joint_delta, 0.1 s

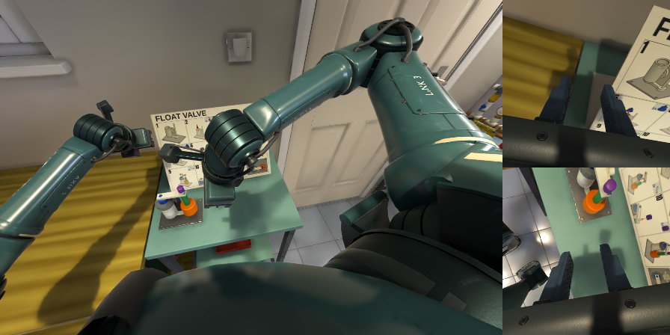R joints 108 40 -104 139 -108 71 32, 357 -80 204, 38 18 -91, 89 -36 30, 34. L joints 62 14 -56 79 -149 69 37, 662 33 182, 69 -20 -70, -27 -96 1, 38. Torso joints 405. Base. Head -30 45. Camera 99 -41 535, 61 -35 -71, -50 -86 0

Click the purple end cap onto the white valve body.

L510540518600523575520502 B500500500 E501500
